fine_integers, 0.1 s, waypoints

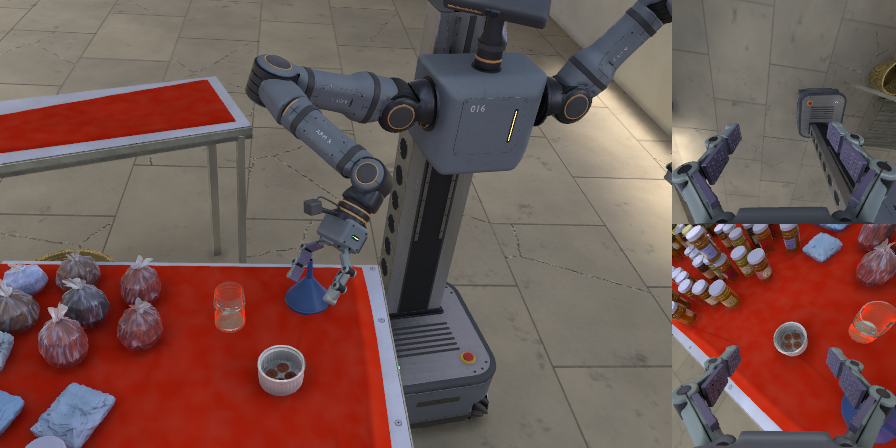R 500 -492 168, 47 -56 -68, -88 -36 -30, 106. L 402 337 276, 0 0 -100, 0 -100 0, 106. Camera 1282 -685 928, -77 23 -60, 23 97 8
50001,-49239,16789,21653,-16583,11579,10595,40199,33676,27559,-31405,0,14,10600

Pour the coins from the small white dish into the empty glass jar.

51725,-50115,10955,22120,-11261,12202,10600,40147,33707,27545,-31414,-8,15,10600
